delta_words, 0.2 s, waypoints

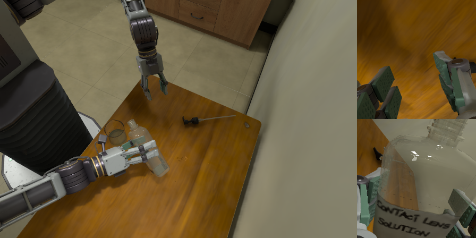R -47 645 279, 85 16 50, 44 -74 -51, 80. L -34 663 522, 19 92 -35, 90 -2 44, 56. Camera 1524, 7 85 51, 100 -8 0

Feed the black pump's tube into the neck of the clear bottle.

R right 21 up 4 near 2 tipaway 7 cw 2 tipleft 6 close 6 L right 17 near 9 ccw 10
